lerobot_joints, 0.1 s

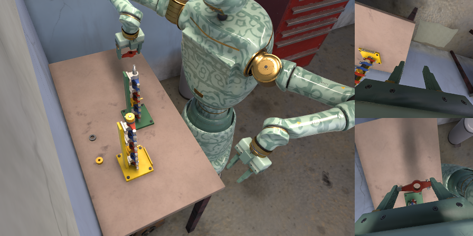R joints 122 64 -95 140 150 -130 45, 349 -281 241, -4 -22 -98, -98 21 -1, 81. L joints 62 107 -53 136 103 -65 42, 405 400 206, 42 -9 -90, 21 98 0, 48. Torso joints 226. Base. Camera 869 511 1018, -46 -40 -80, -74 67 8
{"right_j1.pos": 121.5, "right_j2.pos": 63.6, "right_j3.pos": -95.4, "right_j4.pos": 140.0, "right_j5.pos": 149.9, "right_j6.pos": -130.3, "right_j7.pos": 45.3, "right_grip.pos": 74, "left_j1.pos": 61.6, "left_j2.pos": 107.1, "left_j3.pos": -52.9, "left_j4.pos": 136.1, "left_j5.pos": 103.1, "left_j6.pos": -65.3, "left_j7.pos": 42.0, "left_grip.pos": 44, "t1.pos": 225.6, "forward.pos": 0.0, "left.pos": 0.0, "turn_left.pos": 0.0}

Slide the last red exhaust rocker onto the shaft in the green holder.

{"right_j1.pos": 122.8, "right_j2.pos": 60.9, "right_j3.pos": -92.9, "right_j4.pos": 139.7, "right_j5.pos": 152.6, "right_j6.pos": -131.7, "right_j7.pos": 39.2, "right_grip.pos": 65, "left_j1.pos": 61.6, "left_j2.pos": 107.1, "left_j3.pos": -53.0, "left_j4.pos": 136.0, "left_j5.pos": 103.1, "left_j6.pos": -65.2, "left_j7.pos": 41.9, "left_grip.pos": 44, "t1.pos": 225.6, "forward.pos": 0.1, "left.pos": 0.0, "turn_left.pos": 0.0}
